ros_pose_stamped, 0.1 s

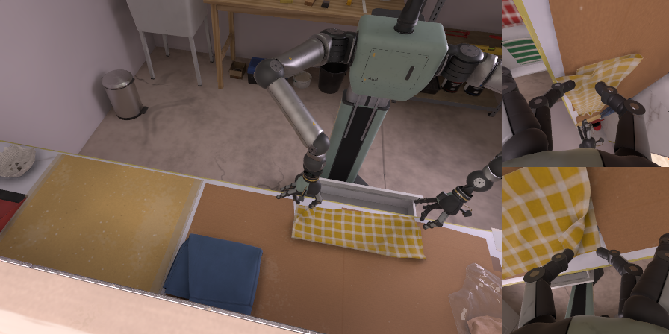R 556 -222 907, 13 1 -99, -17 -99 -3, 34, tips 0 -27 145, 23 103 129, 0 25 146, -23 102 130. L 523 242 899, 36 -45 -82, 92 1 40, 30, tips 0 25 145, 23 -103 129, 0 -23 146, -23 -103 129. Base. Camera 1230 -285 1979, -59 -14 -79, -23 97 1
right_pose: {position: {x: 0.5556, y: -0.2218, z: 0.9071}, orientation: {x: -0.994, y: 0.084, z: -0.066, w: 0.009}}
right_gripper: {position: 0.0345}
right_thumb: {thumb_x: 0.0000, thumb_y: -0.0273, thumb_z: 0.1449}
right_index: {index_x: 0.0230, index_y: 0.1026, index_z: 0.1289}
right_middle: {middle_x: 0.0000, middle_y: 0.0248, middle_z: 0.1464}
right_ring: {ring_x: -0.0230, ring_y: 0.1020, ring_z: 0.1298}
left_pose: {position: {x: 0.5232, y: 0.2425, z: 0.8994}, orientation: {x: 0.702, y: 0.644, z: -0.022, w: 0.303}}
left_gripper: {position: 0.0303}
left_thumb: {thumb_x: 0.0000, thumb_y: 0.0246, thumb_z: 0.1448}
left_index: {index_x: 0.0230, index_y: -0.1030, index_z: 0.1288}
left_middle: {middle_x: 0.0000, middle_y: -0.0234, middle_z: 0.1465}
left_ring: {ring_x: -0.0230, ring_y: -0.1027, ring_z: 0.1291}
base: {forward: 0.0000, left: 0.0000, turn_left: 0.000}

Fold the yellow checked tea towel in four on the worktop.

right_pose: {position: {x: 0.5508, y: -0.2244, z: 0.9289}, orientation: {x: -0.993, y: 0.098, z: -0.065, w: 0.022}}
right_gripper: {position: 0.0343}
right_thumb: {thumb_x: 0.0000, thumb_y: -0.0277, thumb_z: 0.1449}
right_index: {index_x: 0.0230, index_y: 0.1027, index_z: 0.1288}
right_middle: {middle_x: 0.0000, middle_y: 0.0256, middle_z: 0.1463}
right_ring: {ring_x: -0.0230, ring_y: 0.1020, ring_z: 0.1299}
left_pose: {position: {x: 0.5129, y: 0.2483, z: 0.9205}, orientation: {x: 0.700, y: 0.653, z: -0.022, w: 0.289}}
left_gripper: {position: 0.0298}
left_thumb: {thumb_x: 0.0000, thumb_y: 0.0245, thumb_z: 0.1449}
left_index: {index_x: 0.0230, index_y: -0.1029, index_z: 0.1288}
left_middle: {middle_x: 0.0000, middle_y: -0.0231, middle_z: 0.1464}
left_ring: {ring_x: -0.0230, ring_y: -0.1030, ring_z: 0.1293}
